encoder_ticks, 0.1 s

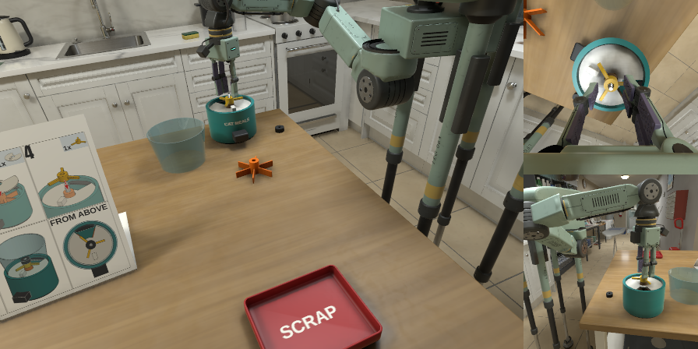R joints 74 114 -73 105 -62 99 -12, 651 -115 149, 0 0 -100, 75 -66 0, 41. Torso joints 597. Base. Camera 536 840 481, 3 -83 -56, -100 1 -7
2887,3348,1216,3237,1345,3171,1909,41,597,0,0,2048

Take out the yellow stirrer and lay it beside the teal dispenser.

2889,3340,1206,3251,1335,3159,1919,41,597,0,0,2048
